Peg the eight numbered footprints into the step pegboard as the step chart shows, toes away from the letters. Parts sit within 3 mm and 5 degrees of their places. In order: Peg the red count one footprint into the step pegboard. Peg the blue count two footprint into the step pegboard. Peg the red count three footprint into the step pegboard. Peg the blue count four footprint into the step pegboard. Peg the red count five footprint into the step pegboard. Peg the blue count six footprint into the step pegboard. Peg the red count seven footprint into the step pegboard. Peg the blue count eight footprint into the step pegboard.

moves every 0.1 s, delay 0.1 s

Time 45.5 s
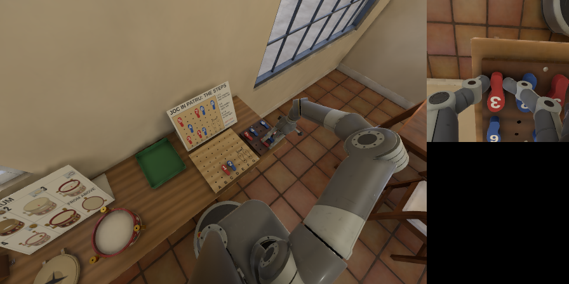C562 R608713373499600499419498441018t500475676i530618663m500517677r470619661e606591290 E556562

R498484499i500492505r500492506
R497477497t500505499i500492505r500493505
R489477491t500503499i500493504m500497499r500494504
R475482482i500498502m500496499
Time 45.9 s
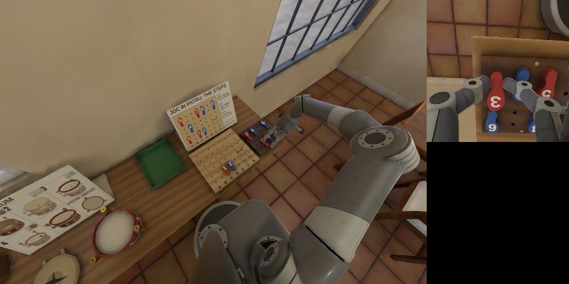C562 R606706372499600499419498441017t500477676i530608669m500517678r470610668e605587289 E556562

R464488475i500501500r500499501
R459494470i500502499r500501500
R458499469
R457500469i500502498m500495498r500501499
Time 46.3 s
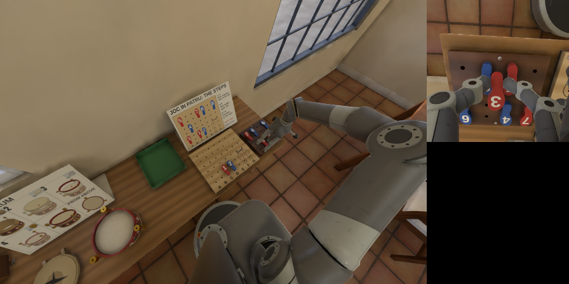C562 R590702361499600499419499441018t500477676i530608670m500518678r470609669e603574284 E556562

R457499469e491482494
R457499468
R458500468
R456500469
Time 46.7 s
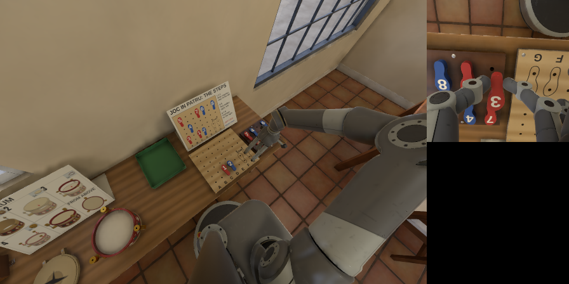C562 R571702347499600499419499441018t500477676i530610668m500518678r470609668e598565281 E556562

R457500469i500499501m500494498
R457499468t500504499i500497502m500493498r500498502
R457499468i500495503m500493497r500496503
R457500468t500505499i500494504m500492497r500494504
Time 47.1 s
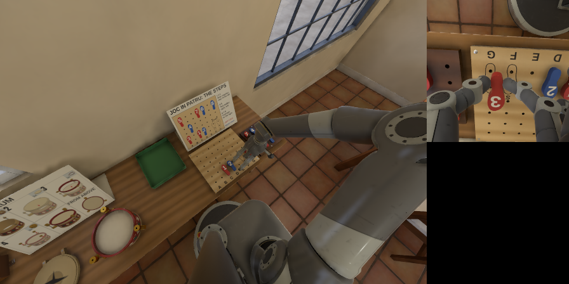C562 R552702333499600499419499441017t500477676i530608669m500517678r470609669e589557281 E556562

R457500469i500494503
R457499469i500495503r500496502
R457499469r500497501
R457500469
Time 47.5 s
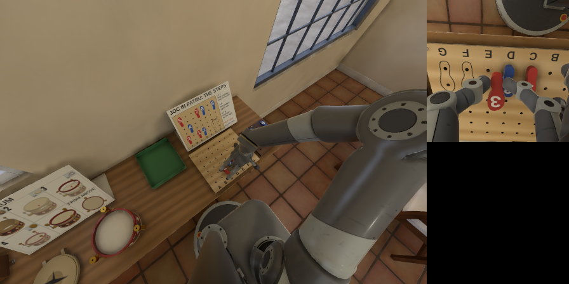C562 R532702320499600499419499441017t500477676i530602673m500517678r470603672e577551283 E556562

R458500469i500499501r500498501
R458500468e472496505
R460502470
R463504473
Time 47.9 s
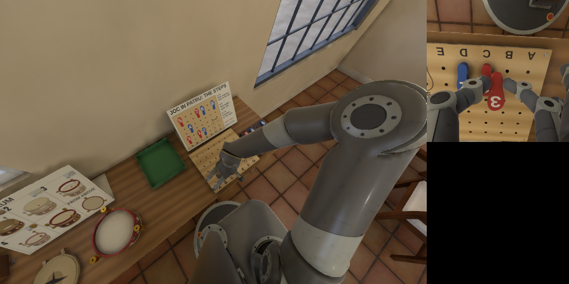C562 R514702306499600499419499441017t500477676i530601674m500517678r470601673e563548285 E556562

R471508479
R482512487
R491511493t500504499m500494498
R497507497t500503499i500502499r500502499
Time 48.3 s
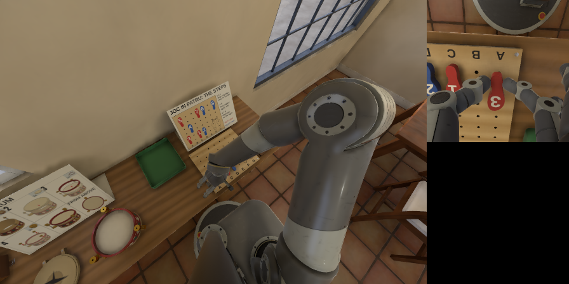C562 R503706298499600499419499441017t500477676i530601674m500517678r470600674e551550289 E556562

R499504500i500505497m500496498r500505497
Ri500506496r500507496
R500500500i500506496r500507496
Ri500505497
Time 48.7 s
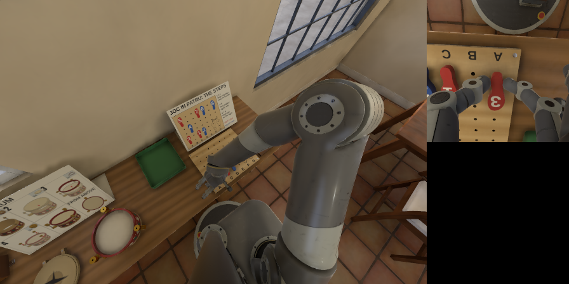C562 R502707298499600499419498441018t500477676i530605671m500518677r470606671e549551290 E556562

hold
R501502500501501501500
R501506500503502502500t500502499i500501499r500502499
R501508499503501503500
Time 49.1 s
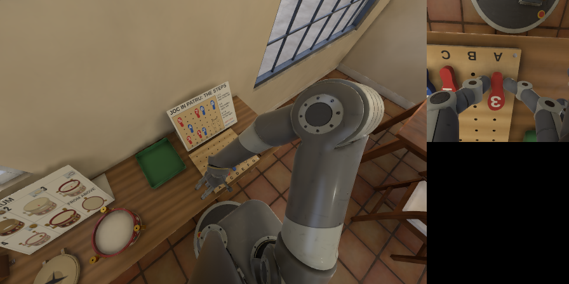C562 R502708298498600500419498442018t500477676i530609669m500518677r470609669e548551290 E556562

R500507498
R500506499
R501505500
R500504500
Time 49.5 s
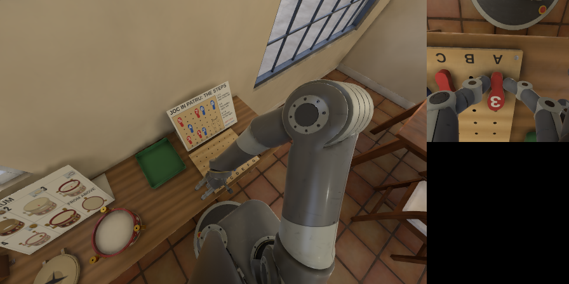C562 R502711298495600502418497442018t500476676i530610668m500518677r470611668e545552291 E556562

R500503500
R500502500
hold
hold
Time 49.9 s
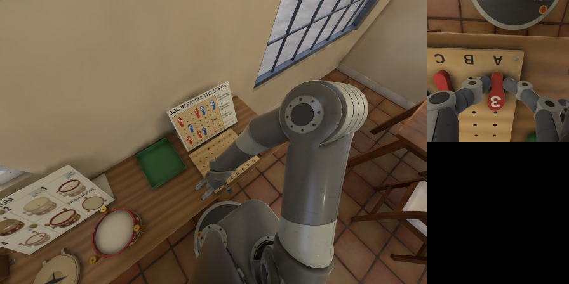C562 R502712298496600502418498442018t500476676i530610668m500518677r470611668e544553292 E556562

Rt500501500m500498500
Rt500501500m500499500
Rt500498500m500501500
Rt500497500m500502499
hold
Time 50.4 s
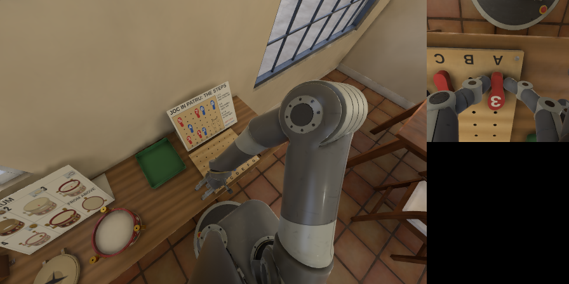C562 R502712298496600502418498442019t500476676i530610668m500519678r470611668e544553292 E556562

hold
R501497500
R501492500
R503486502t500500501i500505496m500502501r500505496
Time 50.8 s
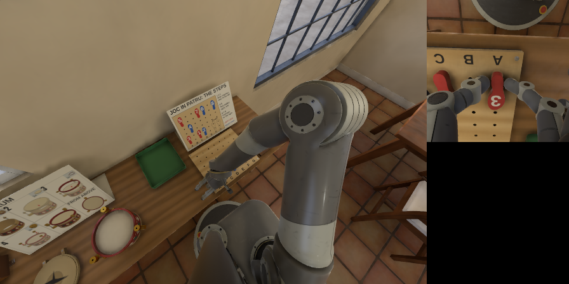C562 R502712298496600502418498442022t500475675i530610668m500520677r470611668e545552291 E556562

R506481508i500510493r500509493
R514482518i500510493m500503501r500511492
R524488528i500508494r500509493
R530494534i500506495
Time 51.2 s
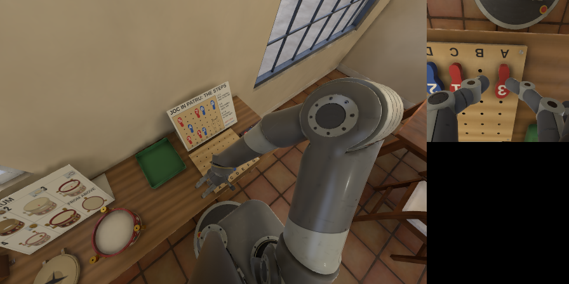C562 R507704303496600502419498442025t500474676i530619661m500522678r470621660e556548286 E556562

R532498538r500502498
R533500539500500499500r500504497
R533501539
R533501538500500499500i500501499r500503497
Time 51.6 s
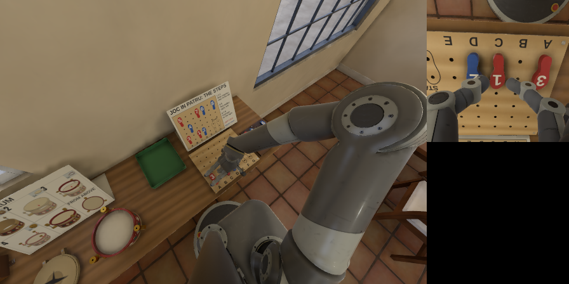C562 R521703320496600502418498442025t500474676i530624658m500523678r470623659e571553287 E556562

R533500538499500499500r500501499
R533500539
R533500539
R533500538500499499500
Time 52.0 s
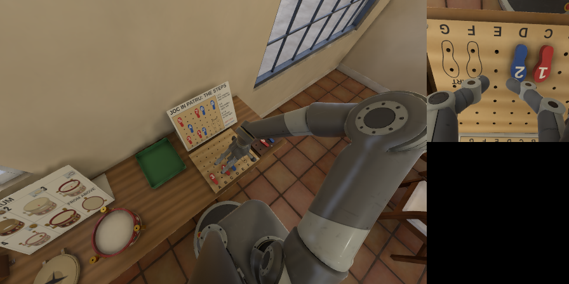C562 R534703334496600500419497442025t500474676i530624657m500523678r470625657e579558288 E556562

R533500538
R532500539
R532500539500500499500
R533500539
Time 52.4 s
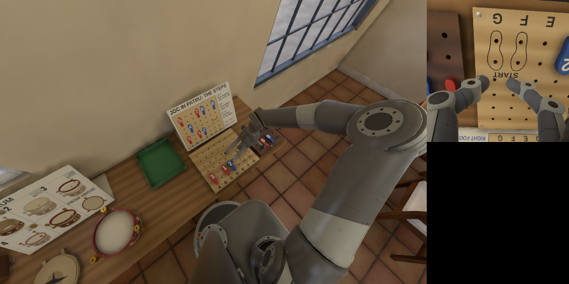C562 R549704351497600500419497441025t500474676i530625657m500523678r470625657e587566290 E556562

R533500538
R532501536500500499500
R529502534
R523504528
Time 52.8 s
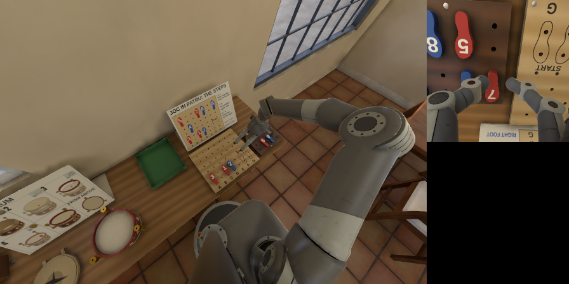C562 R564704368498600498419497441025t500474676i530625657m500523678r470625657e590575294 E556562

R517505520
R510505512
R505505506
hold
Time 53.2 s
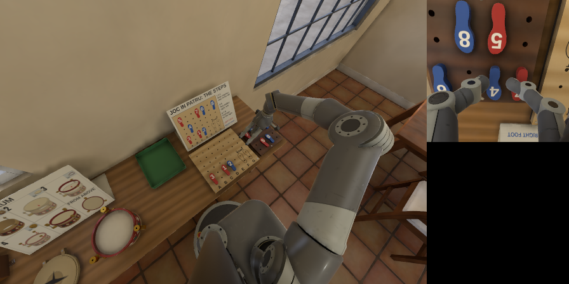C562 R572706378498600498419497441025t500474676i530625657m500523678r470625657e590583298 E556562

R501501500
hold
R500500500
hold
R500502500
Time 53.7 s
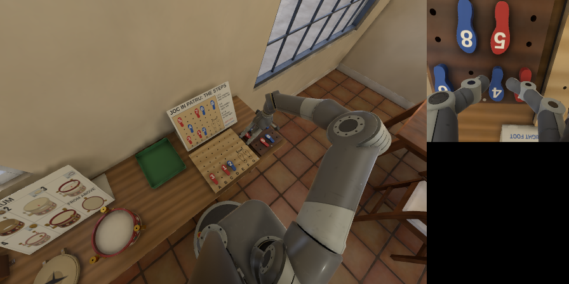C562 R572707378498600499419498441025t500474676i530625657m500523678r470625657e590583298 E556562

R500507500
R499512500500501500500
R499513500
R500511499
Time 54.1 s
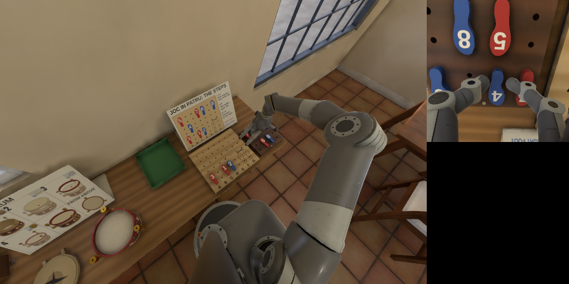C562 R572710378498600499419498442025t500474676i530625657m500523678r470625657e590585299 E556562

R500508499
R500505500
hold
hold
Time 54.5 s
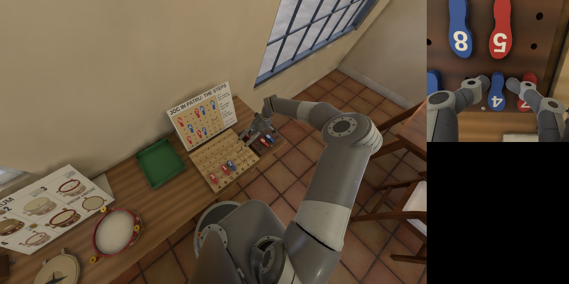C562 R572713378498600499419498442025t500475676i530625657m500523678r470625657e590587300 E556562

Rt500505500m500496500
hold
Rt500506500m500495500
Rt500506500m500495500
Rt500503499i500499501m500497499r500499501
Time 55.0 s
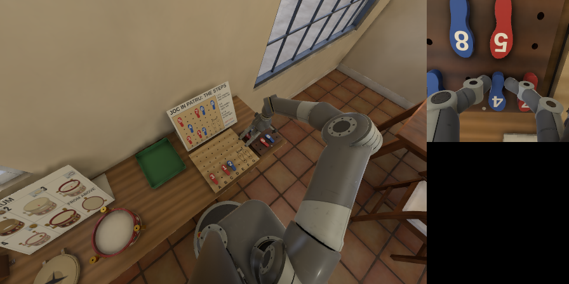C562 R572713378499600499419498442018t500479677i530625657m500520678r470625657e590587300 E556562

Rt500505498i500495504m500493497r500493506
R499501499i500493506
R499496499t500506498i500492506m500491497r500492506
R499490499t500506498i500492506r500492506e503496497
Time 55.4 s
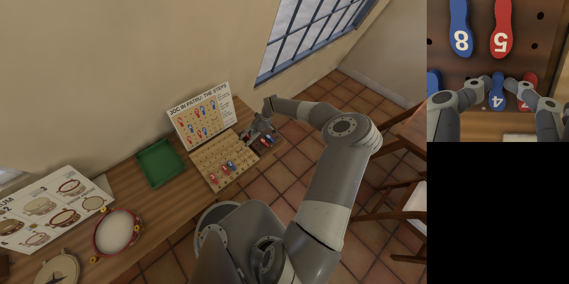C562 R572713378499600499419498442017t500479676i530619661m500519678r470619662e590587300 E556562

R498481498t500505499i500492506m500494499r500492506e503490494
R494476494t500504499m500495499r500492505
R482479485i500495504r500495503
R470484477i500497502m500494498r500498501
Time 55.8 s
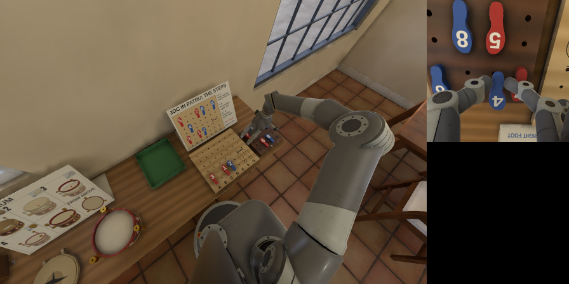C562 R570705376498600499419498442017t500479676i530611667m500520678r470609669e591582297 E556562

R463491471i500499501r500501499
R461497468
R460500467
R460500468
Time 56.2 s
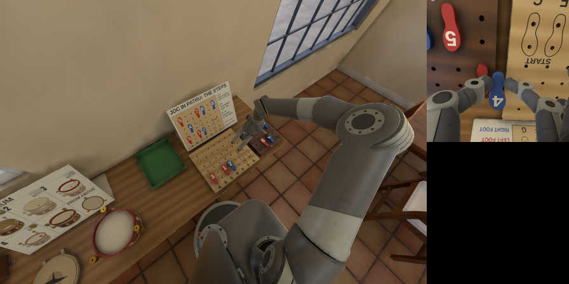C562 R553702363499600499419498442017t500479676i530610669m500520678r470609668e587571294 E556562

R460499468i500499500m500493497
R460499467t500505498i500498501m500492497r500498502
R459500467i500497502m500491497r500496503e484489500
R459500467t500506498i500495503r500494504
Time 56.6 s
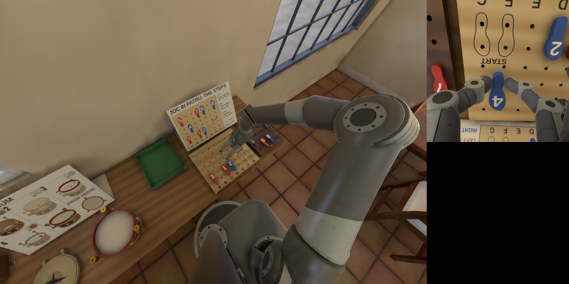C562 R535701349499600499419499442017t500479676i530608669m500520678r470609669e579564293 E556562

R459500467i500494503r500494503
R460499468r500495502
R460499467i500496502r500497502
R461500468
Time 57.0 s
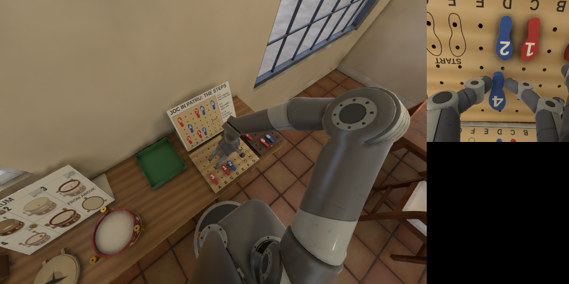C562 R517702335499600499419498442017t500480676i530602673m500520678r470601673e570559293 E556562

R463503470
R468506474
R478510482
R487512489
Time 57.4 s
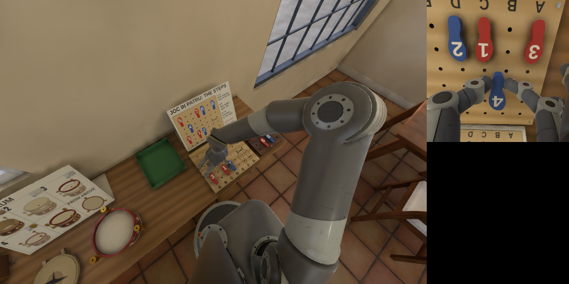C562 R502704323499600499419498442017t500480676i530600674m500520678r470601674e558556294 E556562

R495510495t500504499i500502499m500494498r500501499
R499506499t500503499i500505497r500504497
Ri500507496r500506496
Ri500507496r500507496
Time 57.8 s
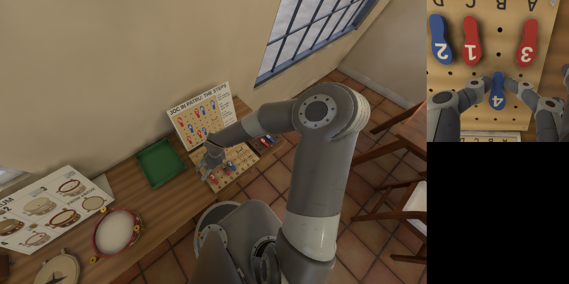C562 R500707321498600499419498442017t500479676i530603672m500520678r470603672e554559296 E556562

hold
hold
R500504500t500504499i500502499r500502499
R500507500
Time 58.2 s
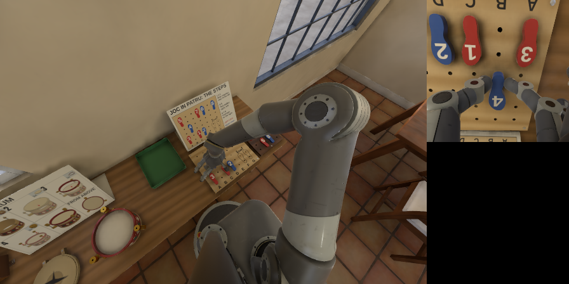C562 R500707321498600499419498442017t500479676i530609669m500520678r470609669e554559296 E556562

R500507500
R501506500
R501506500
R500506500
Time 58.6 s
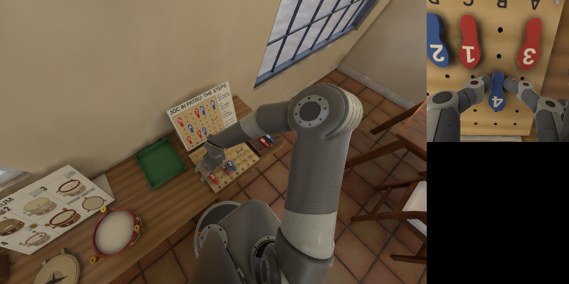C562 R500711321498600499419498442017t500479676i530610668m500519678r470610668e553561298 E556562

R499504500
R500502500
R500501500
hold
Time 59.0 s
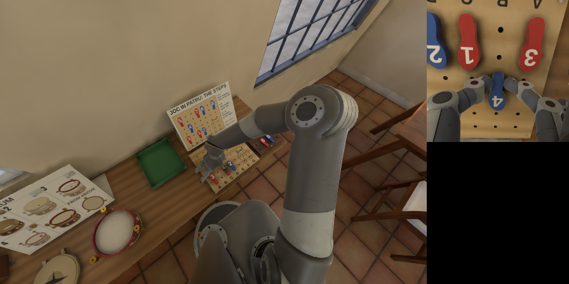C562 R500712321498600499419498442017t500479676i530610668m500519678r470610668e552562299 E556562

hold
Rt500502499m500497499
Rt500501500m500499500
Rt500498500m500502500
Rt500497500m500503500
